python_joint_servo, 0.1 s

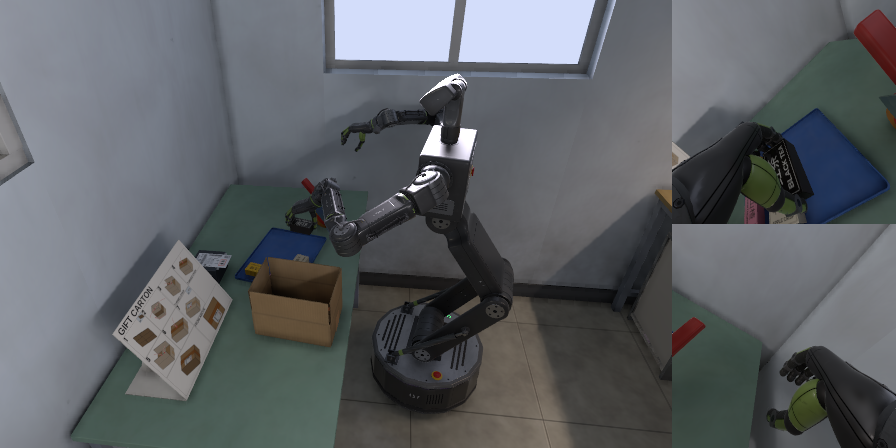R joints 54 76 -48 133 40 -66 60, 477 -286 296, 37 1 -93, 93 0 37, 50, tips 15 14 125, 21 80 126, 4 79 125, -12 80 122, -27 81 110. L joints 63 44 -73 110 34 -76 67, 530 159 148, 8 0 -100, -100 -1 -8, 81, tips 16 1 125, 21 -94 126, 4 -94 125, -13 -94 122, -28 -92 108. Torso joints 427. Base. Camera -111 1527 1177, 28 -77 -57, -94 -33 -1
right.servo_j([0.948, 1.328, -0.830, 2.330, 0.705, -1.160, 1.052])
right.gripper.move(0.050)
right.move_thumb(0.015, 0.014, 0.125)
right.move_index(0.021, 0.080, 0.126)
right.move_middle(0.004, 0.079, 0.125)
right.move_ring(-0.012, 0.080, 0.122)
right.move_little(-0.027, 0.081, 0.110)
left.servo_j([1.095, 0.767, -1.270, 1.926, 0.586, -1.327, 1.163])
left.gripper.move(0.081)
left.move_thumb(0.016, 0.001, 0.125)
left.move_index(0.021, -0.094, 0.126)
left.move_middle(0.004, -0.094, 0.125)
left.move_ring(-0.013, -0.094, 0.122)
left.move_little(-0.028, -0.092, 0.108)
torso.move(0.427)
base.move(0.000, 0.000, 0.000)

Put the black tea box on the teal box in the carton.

right.move_middle(0.004, 0.080, 0.125)
left.servo_j([1.131, 0.887, -1.211, 2.010, 0.674, -1.349, 1.118])
left.gripper.move(0.065)
left.move_thumb(0.015, -0.008, 0.126)
left.move_index(0.021, -0.090, 0.126)
left.move_middle(0.004, -0.091, 0.125)
left.move_ring(-0.012, -0.093, 0.122)
